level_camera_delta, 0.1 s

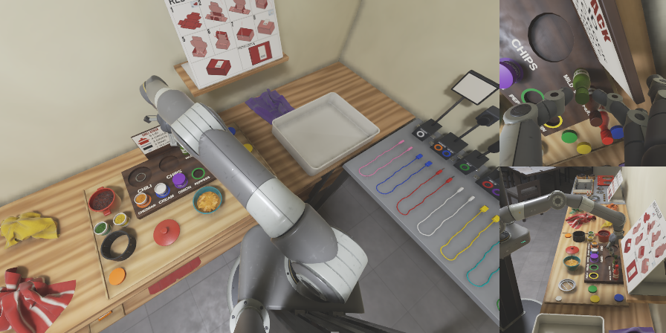R -333 773 609, 0 100 3, -3 -3 100, 29, tips 0 -27 176, 30 102 173, 0 25 178, -30 99 175. Base. Camera 922, 0 86 51, 100 0 0

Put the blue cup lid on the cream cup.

R500500500500500500507t500497500i500515490m500503500r500519489 B500500500
